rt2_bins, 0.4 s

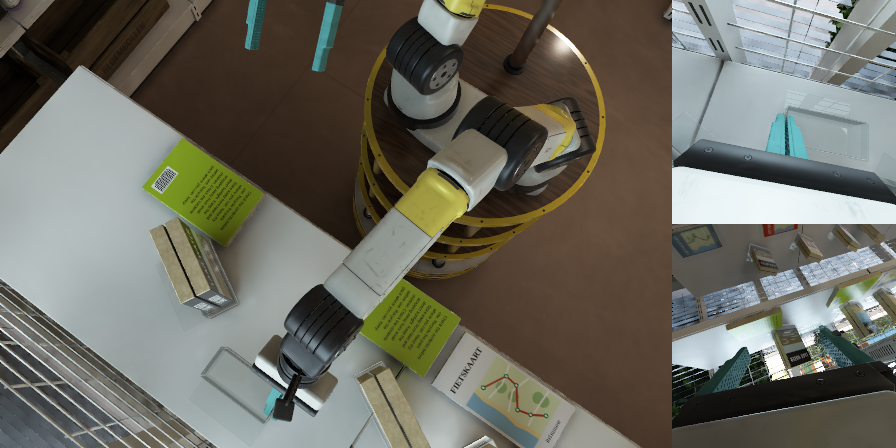R 354 -281 183, 77 25 -58, -15 97 21, 110. L 801 9 42, 54 0 -84, 0 -100 0, 2. Camera 680 49 939, -19 -14 -97, -57 82 -1

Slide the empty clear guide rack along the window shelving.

0 128 128 128 128 128 128 0 110 123 127 128 128 159 255
